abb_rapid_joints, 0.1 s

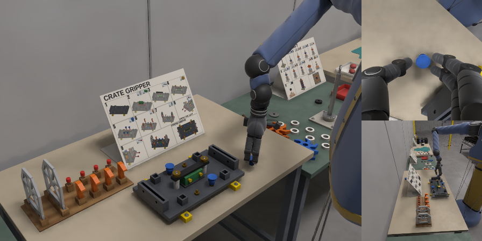R joints 80 78 -123 129 -55 -26 42, 397 -451 45, 0 2 -100, -1 100 2, 39, tips 0 -31 176, 15 31 178, -15 30 178. Torso joints 917. Base. Camera 273 826 919, 27 -82 -50, -95 -32 1
MoveAbsJ [80.3,77.5,-122.7,128.7,-55.1,-26.4,42.4], vmax, fine, tool0;
g_MoveTo 39.5;
Set_thumb [0.0,-31.4,176.2];
Set_index [15.2,30.6,177.8];
Set_middle [-15.2,30.5,178.0];
Set_torso [916.8];
Set_base [0.0,0.0,0.0];

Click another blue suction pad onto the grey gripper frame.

MoveAbsJ [80.3,76.3,-125.3,127.3,-51.9,-27.1,41.3], vmax, fine, tool0;
g_MoveTo 39.8;
Set_thumb [0.0,-31.5,176.2];
Set_index [15.2,30.7,177.7];
Set_middle [-15.2,31.0,178.0];
Set_torso [918.3];
